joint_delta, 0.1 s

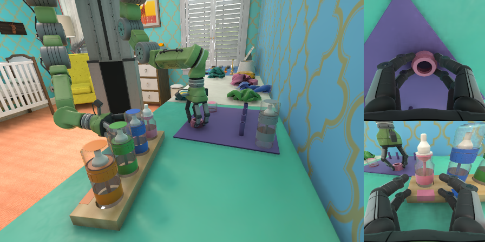R joints -25 -2 45 14 -92 65 126, 467 198 58, 21 97 -14, 98 -22 -1, 61, tips 19 -39 147, 18 38 146, -18 38 147, -18 -39 147. L joints 40 -21 59 55 38 -114 18, 374 440 26, 0 0 -100, -94 -34 0, 35, tips 19 26 146, 18 -26 146, -18 -27 146, -18 27 146. Torso joints 718. Base. Camera 1030 344 322, -91 5 -40, 7 100 -5

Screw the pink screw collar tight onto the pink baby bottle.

R500500500500500500500501t500500500i500501500m500500500r500499500 L500500500500500500500484t499476491i500534485m500534485r500465484 B500500500
